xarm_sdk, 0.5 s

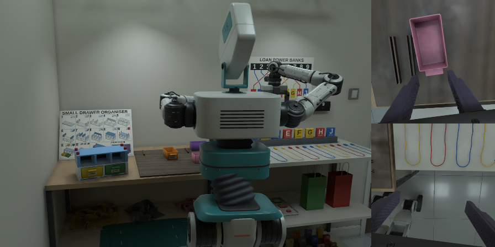R 420 -301 1138, 0 0 -100, 0 -100 0, 128. L 507 -3 949, -1 1 -100, 98 20 -1, 56. Base. Camera -1219 321 1416, 98 -9 -19, -9 -100 1
right.set_servo_cartesian([419.7, -301.0, 1138.0, -180.0, 0.0, 0.0])
right.set_gripper_position(850)
left.set_servo_cartesian([507.0, -2.7, 948.9, -179.6, -0.5, 101.7])
left.set_gripper_position(371)
base.move(0.0, 0.0, 0.0)

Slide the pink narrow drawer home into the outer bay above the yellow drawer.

right.set_servo_cartesian([419.6, -300.2, 1138.2, -180.0, 0.0, 0.0])
left.set_servo_cartesian([510.1, -5.9, 936.0, -180.0, 0.1, 102.5])
base.move(0.2, 0.0, 0.0)
